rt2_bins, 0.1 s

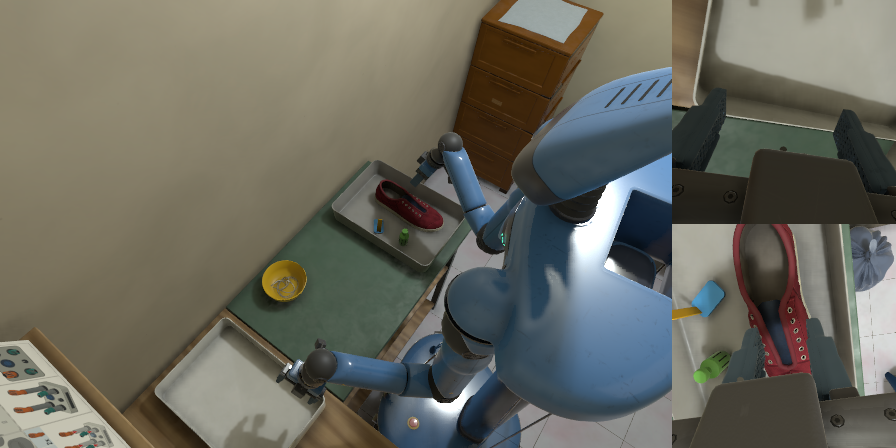R 452 -416 182, 35 4 -94, -9 -99 -8, 38. L 402 402 161, 29 17 -94, 95 5 31, 93. Base. Camera 103 633 1497, 31 -46 -83, -84 -54 -1

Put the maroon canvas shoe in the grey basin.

1 128 128 128 128 128 128 153 128 128 128 128 128 128 2 128 128 128
